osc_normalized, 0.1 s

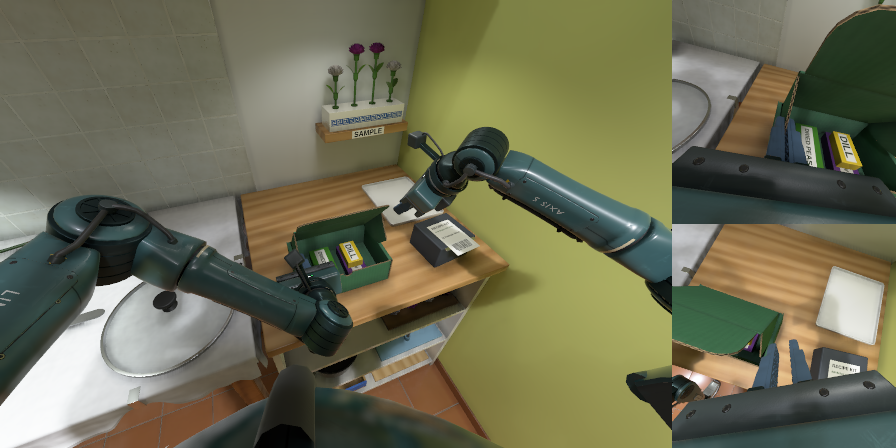R 537 -220 205, 52 24 -82, 65 -73 20, 16. L 483 18 118, 92 20 -33, 21 -98 1, 2. Base. Head -8 42. Camera 112 -12 549, 74 -10 -66, -14 -99 0

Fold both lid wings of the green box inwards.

[0.039, 0.030, 0.061, -0.041, -0.005, 0.104, 0.71, 0.000, 0.000, 0.000, 0.000, 0.000, 0.000, 1.00, 0.000, 0.000, 0.000, 0.000, 0.000]
